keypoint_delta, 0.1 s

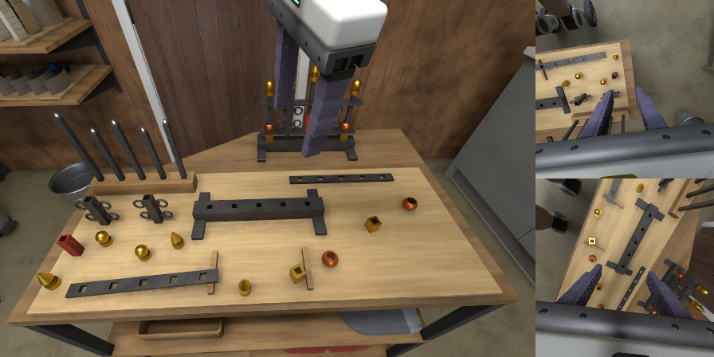R 40 194 297, -4 98 18, -36 -18 91, 86. L -471 223 260, 0 100 0, -100 0 -5, 44. Base. Head -3 46. Camera 531, 0 72 70, 100 0 0

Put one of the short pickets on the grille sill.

R541504500458494539539499486 L500500500500500500500500500 B500500500 E501500
